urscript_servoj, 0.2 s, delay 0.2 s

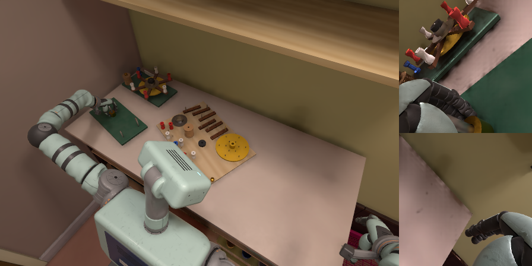R joints -66 88 134 104 156 -123 59, 324 -456 332, 0 0 -100, 100 0 0, 81, tips 13 -10 103, 18 89 104, 3 90 105. L joints 75 120 -85 82 152 -44 -26, 463 646 40, 1 1 -100, -100 -2 -1, 23, tips 13 -21 104, 20 -56 105, 6 -57 105. Torso joints 111. Base. Camera 25 -220 919, 51 35 -79, 53 -84 -3
servoj([-1.1593, 1.5440, 2.3336, 1.8071, 2.7143, -2.1496, 1.0216]) # right
rq_move(0) # right
set_thumb([0.013, -0.010, 0.103]) # right
set_index([0.018, 0.089, 0.104]) # right
set_middle([0.003, 0.090, 0.105]) # right
servoj([1.3040, 2.0916, -1.4813, 1.4247, 2.6578, -0.7615, -0.4594]) # left
rq_move(181) # left
set_thumb([0.013, -0.021, 0.104]) # left
set_index([0.020, -0.056, 0.105]) # left
set_middle([0.006, -0.057, 0.105]) # left
set_torso([0.111])
set_base([0.000, 0.000, 0.0000])

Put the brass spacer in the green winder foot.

servoj([1.3041, 2.0924, -1.4803, 1.4250, 2.6574, -0.7628, -0.4584]) # left
rq_move(143) # left
set_thumb([0.013, -0.013, 0.104]) # left
set_index([0.020, -0.064, 0.105]) # left
set_middle([0.006, -0.065, 0.105]) # left
set_base([0.000, 0.000, -0.0001])
